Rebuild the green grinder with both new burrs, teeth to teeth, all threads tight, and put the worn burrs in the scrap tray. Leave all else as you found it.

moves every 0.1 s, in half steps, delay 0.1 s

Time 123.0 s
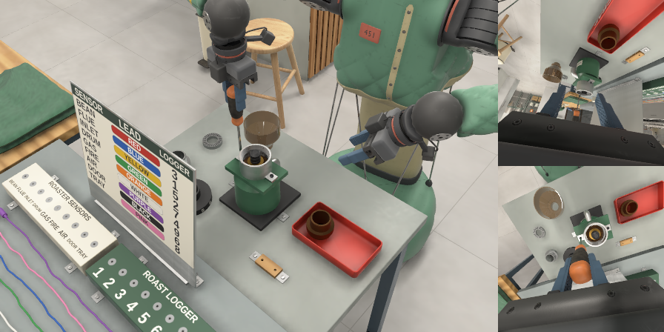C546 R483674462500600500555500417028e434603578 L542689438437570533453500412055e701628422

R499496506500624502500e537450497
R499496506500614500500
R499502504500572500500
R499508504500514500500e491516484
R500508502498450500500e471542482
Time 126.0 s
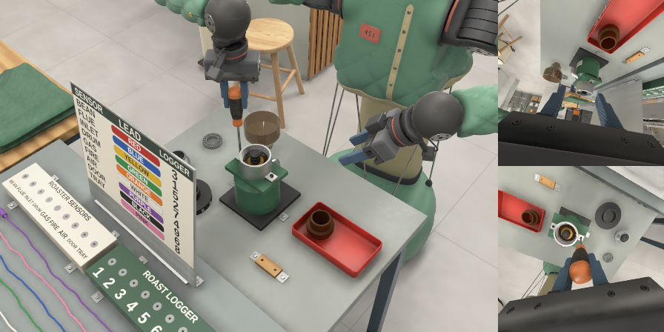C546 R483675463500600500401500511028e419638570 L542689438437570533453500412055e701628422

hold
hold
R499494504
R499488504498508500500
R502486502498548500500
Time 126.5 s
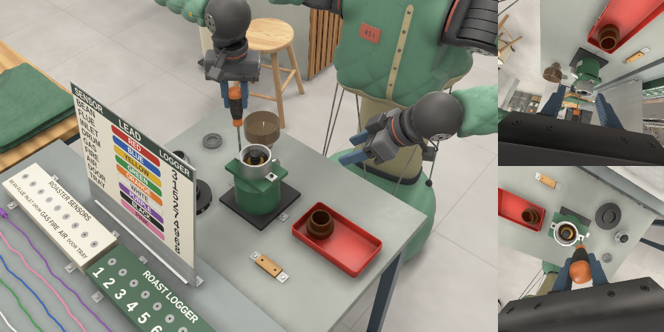C546 R483675463500600500401500511028e419638570 L542689438437570533453500412055e701628422

R504490503500590500500e507478497
R504494503500612500500e511470496
R502496502500616500500
R500498502500618500500e509478498
R500498500500616500500e511472498
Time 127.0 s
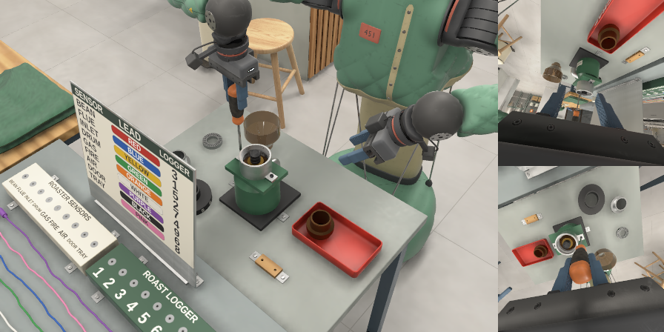C546 R484673463500600500443500582028e421633572 L542689438437570533453500412055e701628422

R500496500500616500500
R500496502500618500500e513472498
R500496502500618500500
R500496502500616500500e512468500
R498496502500618500500
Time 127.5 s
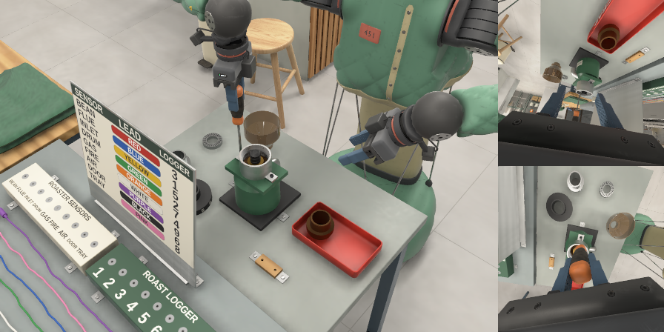C546 R484673462500600500542500591028e424624574 L542689438437570533453500412055e701628422

R498496502500620500500e514468501
R498498502500618500500
R497496504500618500500e518466499
R499498504500620500500
R499496504500620500500e520462500
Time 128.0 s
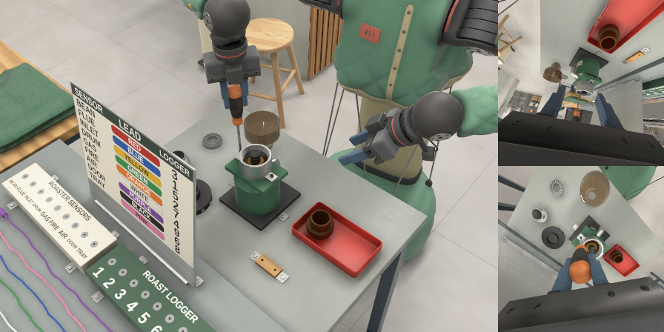C546 R483673462500600500600500508028e427615576 L542689438437570533453500412055e701628422

R499496504500618500500
R497496504500618502500e523460498
R499498504500616500500
R499496504498622500500e529456497
R499496504500622500500
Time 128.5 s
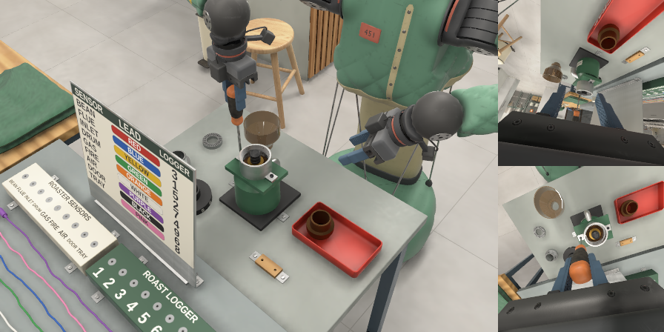C546 R483674462500600500555500417028e433605578 L542689438437570533453500412055e701627422

R499496504500624502500e535452496
R499498504500610500500
R499502504500568500500e520476492
R499506504500516500500
R499508504500452500500
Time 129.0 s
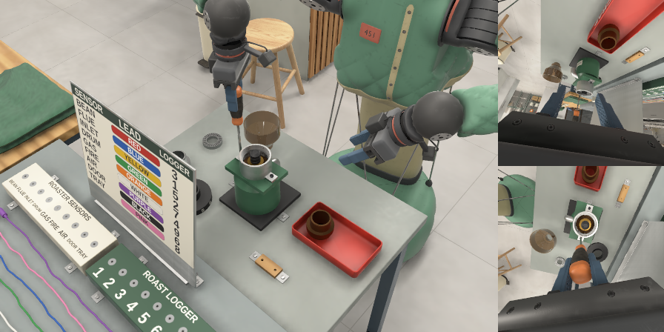C546 R483674463500600500473500404028e440593580 L542689438437570533453500412055e701628422

R500504502498408500500e469548482
R498504502498388498500
R500504500500384500500e469552480
R502504500498382500500
R502504500498380500500e473550481
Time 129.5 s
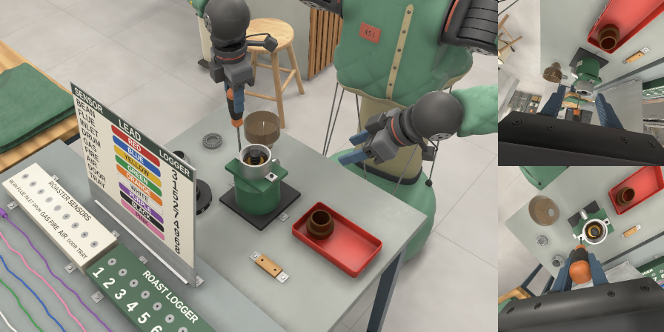C546 R483675463500600501554501416028e434603578 L542689438437570533453500412055e701627422

R500504502498380498500
R500504502498384498500e477548483
R502504502498384498500
R502504502498384500500e481546482
R502504502498382500500
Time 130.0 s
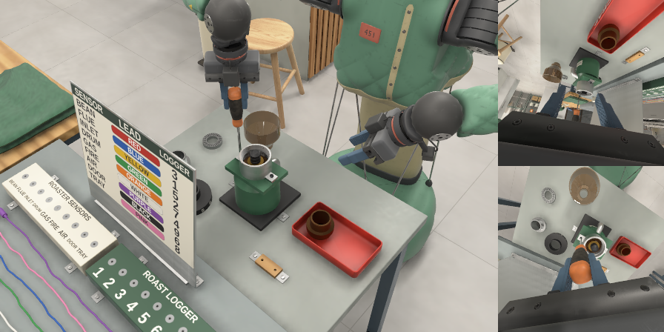C546 R483675462500600501600500506028e428613576 L542689438437570533453500412055e701627422

R502504502498382500500e483544483
R502504502498382498500e485542485
R502504502498380498500
R501504504498382498500e485546485
R501504504498384500500e488538486
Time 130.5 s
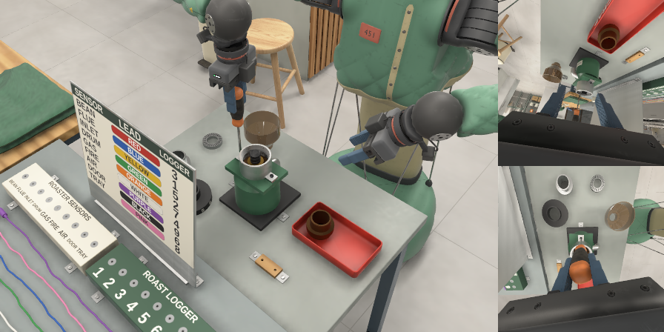C546 R484675462500600500544500590028e424623574 L542689438437570533453500412055e701628422

R501504504498380500500
R501504504500384500500e489540484
R499504504500382498500e488540486
R499504504500382498500e490536486
R499504504500384500500
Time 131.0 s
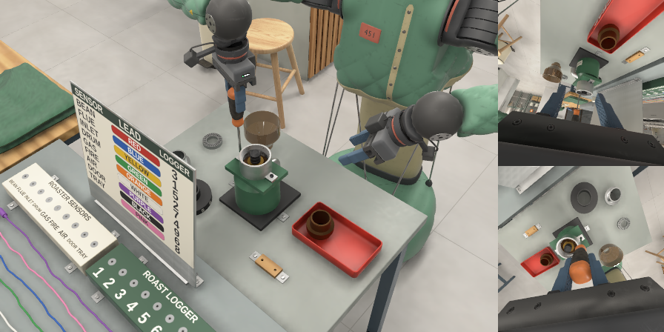C546 R483675463500600500444500583028e421631572 L542689438437570533453500412055e701628422

R501504504500392500500e492534486
R499504504500436500500
R499504504500474498500
hold
R501504504500500500500
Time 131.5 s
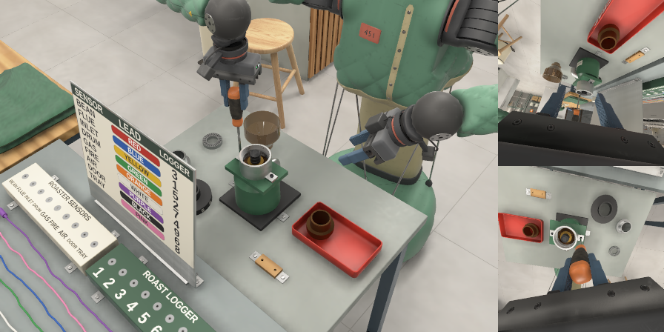C546 R483675463500600500406500535028e420636571 L542689438437570533453500412055e701628422

R502500502500500500505 L497498504496504499500
R502480502 L485500505477522502500
R499456504 L470504507456544506495
R495428507498504500500e509472496 L459506511439568509500e424486473
R486424512500508500500e509470504 L455508514431582509500e412486471
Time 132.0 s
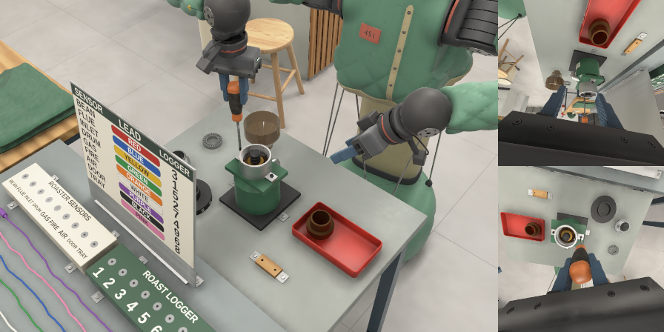C546 R483669463500600500406500535029e420635571 L538690438442576531435481426055e696626420

R459442523500512500500e499486524 L450508515429590509495e404488470
R431470534500516500500e486508544 L449510513431592507500e402496471
R408494544500522500500e478522561 L449508511436596506495e399498475
R401508548500524500500e477530567 L449508511438600503500e399500477
R401514548500522500500e479532565 L451508511445600500495e398504481
